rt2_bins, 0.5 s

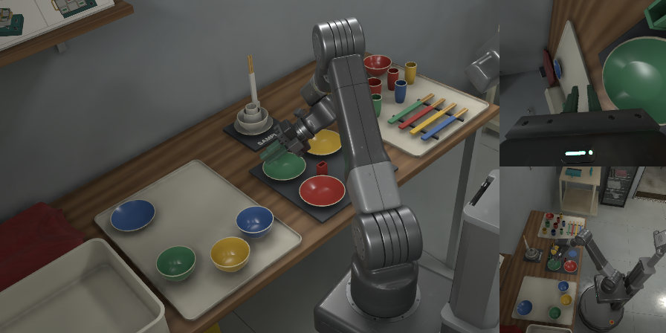R 567 -218 94, 54 65 -54, -31 -44 -84, 16. Base. Camera -329 764 1155, 54 -55 -63, -77 -63 -11

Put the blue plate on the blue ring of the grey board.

0 188 204 130 122 134 165 218 128 128 128
